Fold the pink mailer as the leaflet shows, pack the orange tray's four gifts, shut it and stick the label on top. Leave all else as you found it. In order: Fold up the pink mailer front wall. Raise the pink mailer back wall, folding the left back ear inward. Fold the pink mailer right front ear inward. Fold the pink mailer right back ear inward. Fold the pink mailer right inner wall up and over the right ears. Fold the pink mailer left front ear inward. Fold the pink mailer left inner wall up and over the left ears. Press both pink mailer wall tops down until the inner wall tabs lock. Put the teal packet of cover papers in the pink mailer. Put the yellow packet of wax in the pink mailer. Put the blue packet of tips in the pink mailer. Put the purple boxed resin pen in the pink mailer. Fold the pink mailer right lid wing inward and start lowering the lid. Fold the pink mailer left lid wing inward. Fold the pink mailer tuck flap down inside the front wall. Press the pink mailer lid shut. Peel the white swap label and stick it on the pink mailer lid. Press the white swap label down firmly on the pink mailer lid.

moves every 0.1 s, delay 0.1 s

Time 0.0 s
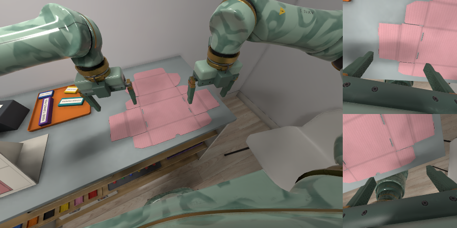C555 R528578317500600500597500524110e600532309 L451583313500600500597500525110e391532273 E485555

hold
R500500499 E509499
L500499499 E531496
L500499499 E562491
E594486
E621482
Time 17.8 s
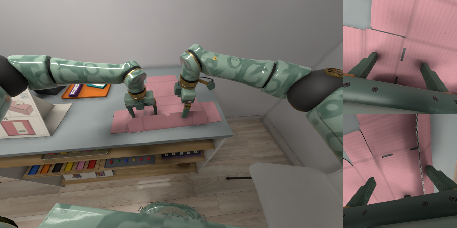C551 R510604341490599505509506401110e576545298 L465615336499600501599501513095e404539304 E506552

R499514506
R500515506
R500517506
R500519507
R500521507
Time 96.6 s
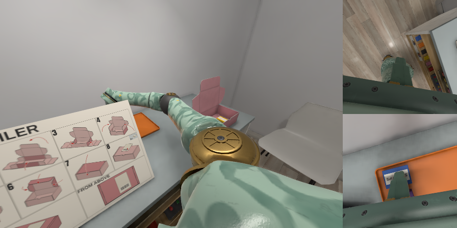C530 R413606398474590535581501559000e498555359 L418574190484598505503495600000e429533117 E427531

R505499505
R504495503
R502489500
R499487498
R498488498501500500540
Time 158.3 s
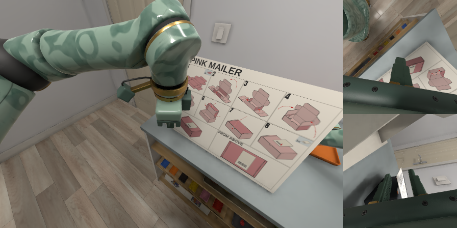C544 R579587343428512568491401509035e632537247 L497569305500599514503486599000e426525304 E503544

R494499506
R498499502
hold
R500499499500500500465
hold
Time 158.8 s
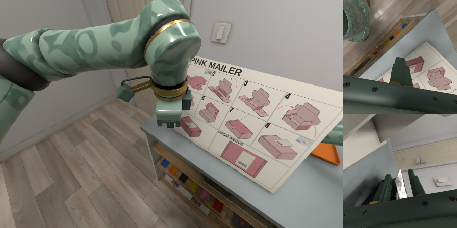C544 R577586345428512568491401509033e630536251 L497569305500599514503486599000e426525304 E503544

hold
hold
hold
hold
R499494499
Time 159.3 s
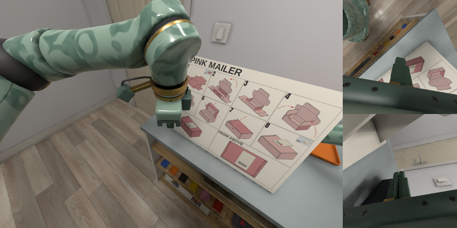C544 R577586345428512568491401509000e631536251 L497569305501599514503486599000e426525304 E503544

R499488499
R499485498
R500484497
R503482496
R507479495
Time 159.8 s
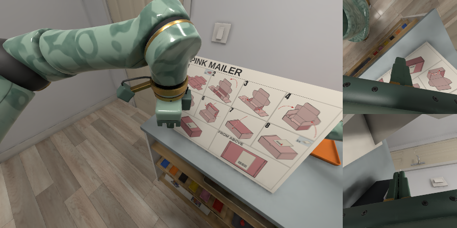C544 R578578344428512568491401509000e632532247 L497569305501599514503486599000e426525304 E503544

R510478492
R514479489
R519482484
R522485481501499499500
R523487480e505505471 Le500501500
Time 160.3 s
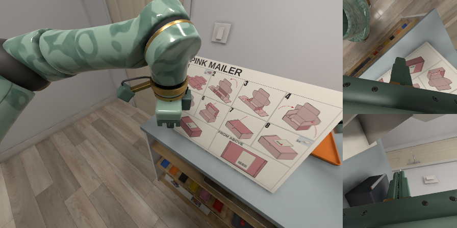C544 R587568337428512568491401508000e635532234 L497569305501599514503486599000e426525304 E503544

R521489481e503502474 Le501501500
R514492487
R505497494499500500500
hold
R500499500
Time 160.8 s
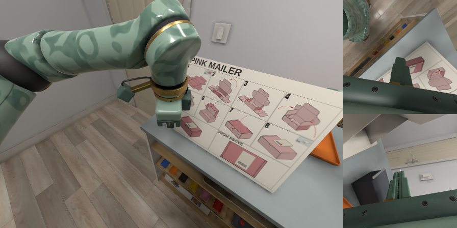C544 R593565332428512568491401509000e636531227 L497569305501599514503486599000e426526304 E503544

hold
hold
B499498498
B498494495
B497489490
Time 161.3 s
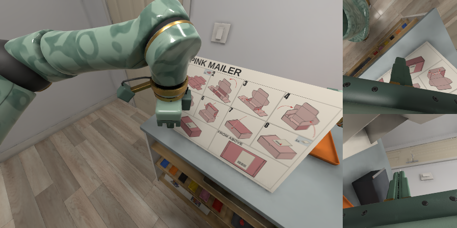C544 R593565332428513568491401509000e636531227 L497569305501599514503486599000e426526304 E503544

B496484485
R501500499 B494480481
B492475477
B490471473
B489467469
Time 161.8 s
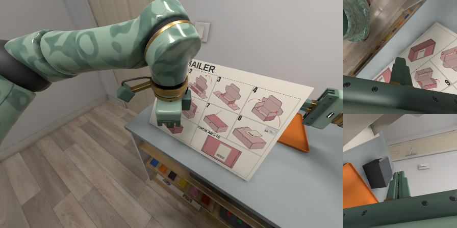C544 R593565332428513568491401509000e636531227 L497569305501599514503486599000e426526304 E503544

B488463465
B487460462
B486457460
B485455458
B484453456
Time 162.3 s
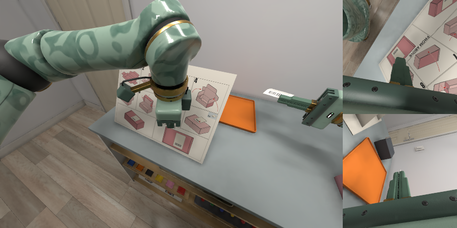C544 R593565332428513568491401509000e636531227 L497569305501599514503486599000e426526304 E503544

B484452454
B484451453
B484451454
B483451454
B483451455
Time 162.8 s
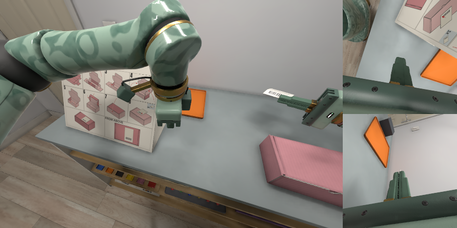C544 R593565332428513568491401509000e636531227 L497569305500599514503486599000e426526303 E503544

B484453455
B485455457
B486457460
B487459462
B488463465
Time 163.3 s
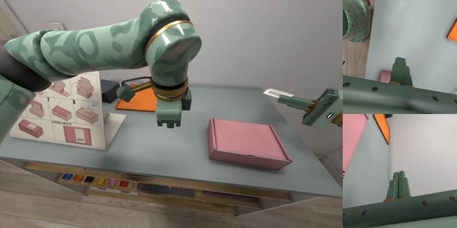C544 R593565332428512568491401509000e636531227 L497569305500599514503486599000e426526304 E503544

B489466468
B491470472
B492474476
B493479480
B495484484
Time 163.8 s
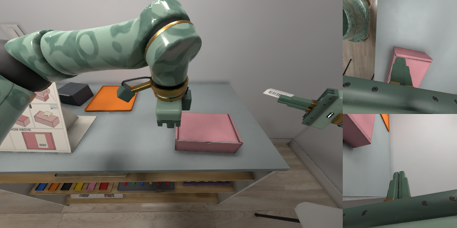C544 R593565332428512568491401509000e635531227 L497569305500599514503486599000e426526304 E503544

B497488489
B498493494
hold
hold
hold
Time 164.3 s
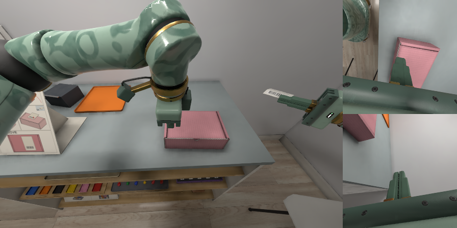C544 R593565332428513568491401509000e636531227 L497569305500599514503486599000e426526304 E503544

hold
hold
hold
R485501493500492500500 L503500509
R471503487500484501500 L507500519
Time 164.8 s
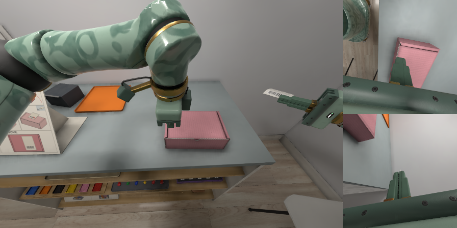C544 R590565331424512564491401508000e636532228 L498569307500599514503486599000e427526304 E503544

R467504486500482501500 L509501523
R467503485501481501500 L509501523
R467503484501481501500 L508500522
R468503485500482501500 L508500522
R468503485500482501500 L508500523
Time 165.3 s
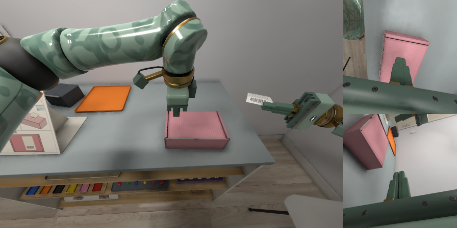C544 R572568323407510535490401504000e633527241 L502570320500599514503486599000e431525304 E503544

R469503484500481500500 L508500523500499499500
R469503484501481500500 L508500522
R469503484501482501500 L508501522
R470504485500482501500 L509501522501500500500
R471504486499483500500 L508500521
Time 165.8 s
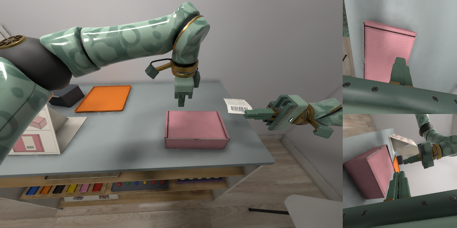C544 R555570315400509500491400500000e626524257 L507571332500599513503487599000e438525304 E503544

R471505489498487500500 L504499513
R471506492497491500500 L501499503
R472507495495495500500
R472508498494499499500
R471509499494501499500
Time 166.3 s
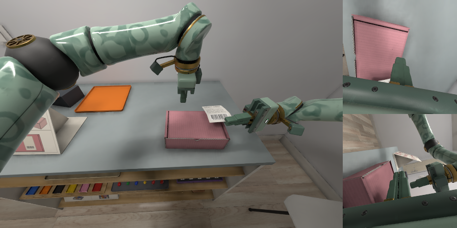C544 R539573311402509485490401506000e618523269 L508571336500599514503486599000e440525304 E503544

R473509499494501499500
R484505500496501499500
hold
hold
R500500499500500500500
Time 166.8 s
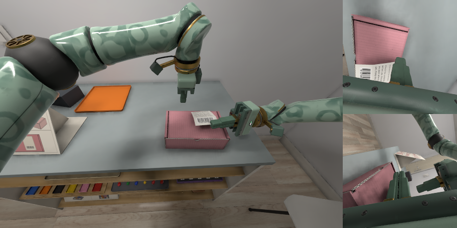C544 R531576311401509485489401512000e615524273 L508571336500599514503486599000e440525304 E503544

hold
L501500500
R497499499 L510504499
R495500499 L520508498499499500500
R496502498498500500500 L524509498
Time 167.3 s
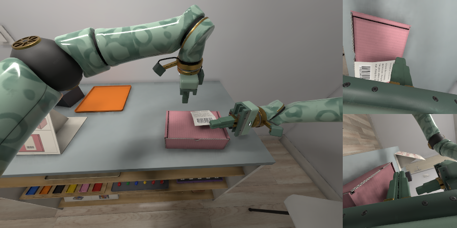C544 R530576311402509485489401512000e614524274 L512573336500599513502487599000e445526304 E503544

R498505498497500499500 L523510499499500500500
R498507499496500499500 L519511499
R499507499495500499500 L515512499e514511499
R500506499496500499500 L512514499499500499500e512513500
R500505499496501500500 L510514499e510512500
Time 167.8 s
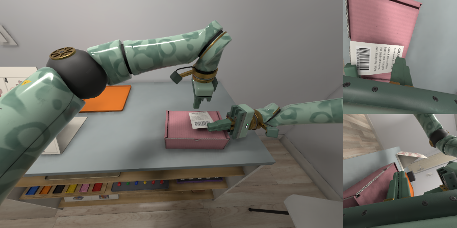C544 R529580311402509484488403520000e613525275 L522580335500599511502489599000e455531304 E503544

R500505499496501500500 L507513499
R500504499497500499500 L504513499500500500500
R499502499 L502513499
L500512499
L500509500
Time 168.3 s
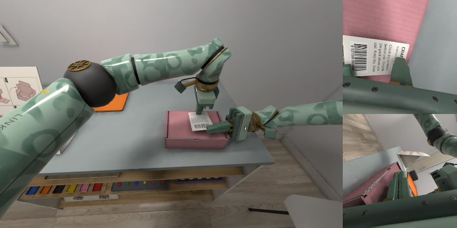C544 R529582310402509484487404524000e612526276 L525586335500599510502490599000e457535304 E503544

L500507500
R500499499 L500507500
L499508500
L499508500
hold
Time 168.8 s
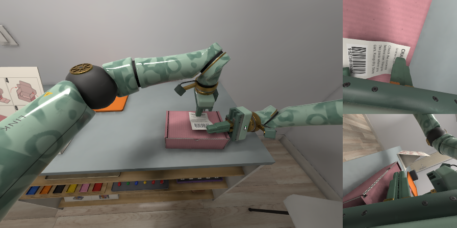C544 R529582311402509485487404524000e612526277 L525588335501599511502489599000e457536304 E503544

hold
R500497500 L500507501
R500496501500500500512 L500506501
hold
hold
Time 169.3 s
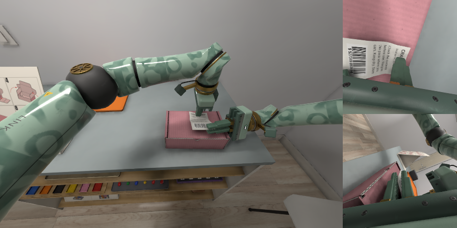C544 R529581311402509485487404524012e612526276 L525588335500599511502489599000e457536304 E503544

hold
R501499499
R501499491501500501500
R501499483502500501500
R500499480502500500500
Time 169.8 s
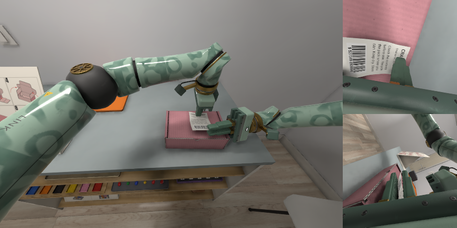C544 R530581307401508485488403522012e615526274 L525588335500599511502489599000e457536304 E503544

R500500481503501499500
R500505487506504496500e508492488
R500509493508507492503e509490486 L499504500
R499511497509509490500e510494484 L499498500e499503501
R500511498510510490493e511497483 L499492499e498496500
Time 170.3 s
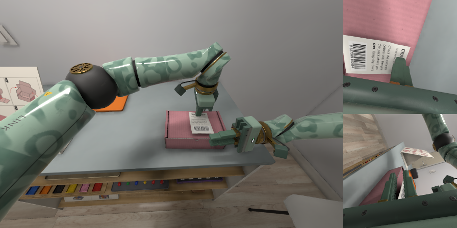C544 R529584301402520496480403513015e620522266 L524588335500599510502490599000e457536304 E503544

R500510498510510491500e510499484 L498490491
R500510498508509492494e509503487 L498493483
R500510502505505495500 L499498481
R500509505502502498500 L500501482
R500509507501501499500 L500505487
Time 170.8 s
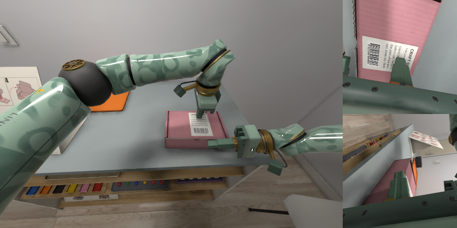C544 R529590301405530511470405504000e623524261 L524586328500599511502489599000e454535304 E503544

R500508506 L500509493
R499504503 L499510497
R500501501 L499508499
L499506499
hold
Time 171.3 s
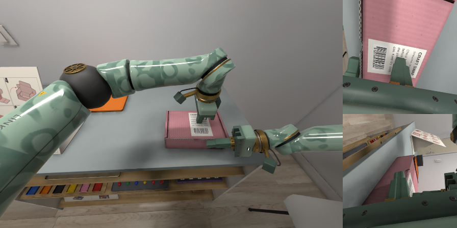C544 R530592303406531512469405503000e623526263 L524588326501599511502489599000e453537305 E503544

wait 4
L499505498
L499504495
L499504489
L499504483
L499505478
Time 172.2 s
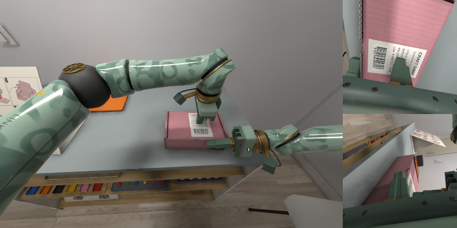C544 R529592302406531511469405504000e623526263 L524588324501599512502488599000e452536305 E503544

L499505478
L500505478
L500506478
L500506485
L500507492
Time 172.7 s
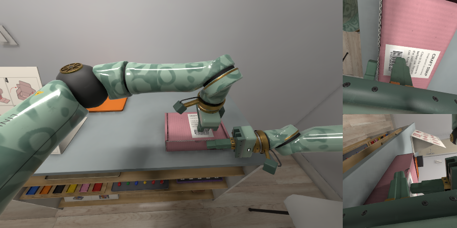C544 R529592302406531511469405504000e623526263 L524588315501599513502487599000e451537305 E503544

hold
L500507495
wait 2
R500499501 L500504497
R499499499 L500501499
L501496501
L502492503498500500500
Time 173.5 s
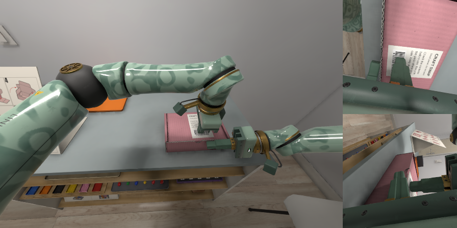C544 R529592302406531512469405504000e623526263 L524588315500599511502489599000e452536305 E503544

L506493509497498500500
R500500499 L511497514496496500500
L513499516496495500500
L512500515496496500500
L507503509
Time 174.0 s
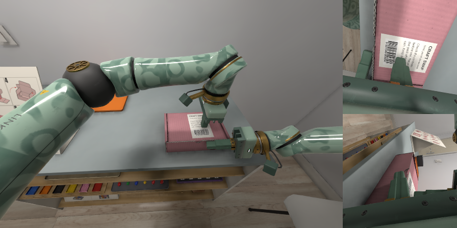C544 R529592302406531512469405504000e623526262 L528586320500600505497495600000e457535304 E503544

L503507504500499499500e503509500
L500509501
L500508500
L499507500
L499507500500500501510
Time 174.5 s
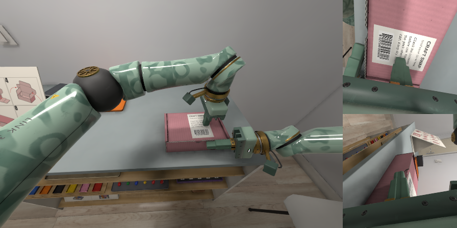C544 R529592302406531512469405504000e623526263 L530589323500600503495497600000e460538303 E503544

hold
hold
hold
L500507501499500499522
hold
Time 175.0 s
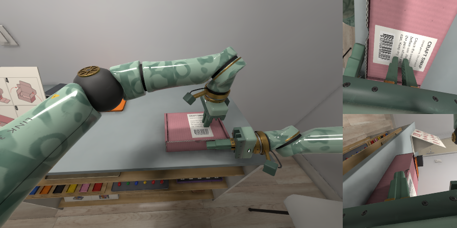C544 R529592302406531512469405504000e623526263 L530589323500600503495497600024e460537303 E503544

L499507502500500500500
hold
L499507501500500500521
hold
L499506502499500500532
